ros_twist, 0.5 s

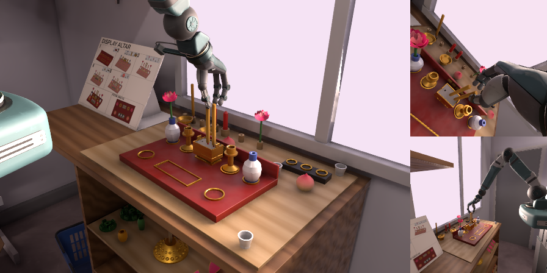R 578 -154 208, -2 -7 -100, 98 -21 0, 23, tips 15 28 124, 24 66 126, 6 66 125. Base. Camera -196 -553 509, 80 43 -42, 48 -88 1

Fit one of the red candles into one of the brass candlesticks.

twist: {linear: {x: 0.100, y: 0.175, z: -0.017}, angular: {x: 0.03, y: -0.01, z: 0.28}}
gripper: {position: 0.030}
thumb: {thumb_x: 0.000, thumb_y: 0.000, thumb_z: 0.000}
index: {index_x: 0.000, index_y: 0.000, index_z: 0.000}
middle: {middle_x: 0.000, middle_y: 0.000, middle_z: 0.000}
cmd_vel: {linear: {x: 0.000, y: 0.000}, angular: {z: 0.000}}
